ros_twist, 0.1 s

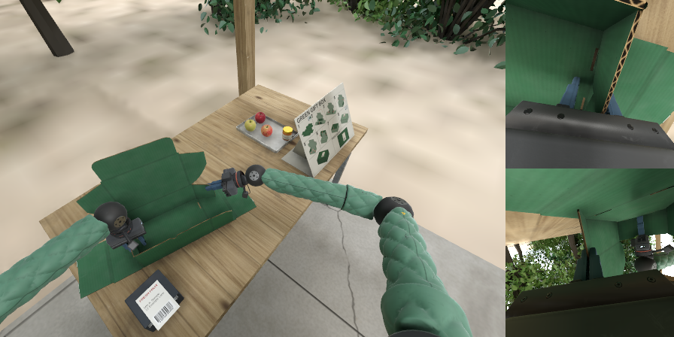R 837 -226 76, 50 81 -30, -85 53 0, 2. L 790 106 21, 0 0 -100, 5 100 0, 37. Base. Camera 244 -53 843, 56 -37 -74, -56 -83 -1

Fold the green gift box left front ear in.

right_twist: {linear: {x: -0.005, y: 0.001, z: 0.005}, angular: {x: 0.00, y: 0.00, z: 0.00}}
right_gripper: {position: 0.000}
left_twist: {linear: {x: 0.014, y: -0.006, z: -0.008}, angular: {x: 0.00, y: 0.06, z: 0.01}}
left_gripper: {position: 0.000}
cmd_vel: {linear: {x: 0.000, y: 0.000}, angular: {z: 0.00}}
